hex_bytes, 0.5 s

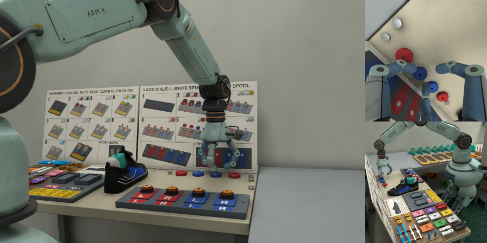R 97 236 860, 0 100 0, -99 0 -15, 43, tips 0 -29 133, 25 15 132, -26 15 133. Base. Camera 265, 0 10 100, 100 4 0

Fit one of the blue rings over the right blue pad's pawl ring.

6DB7D783F7F680F740B2F800800800800800800800800800800800800
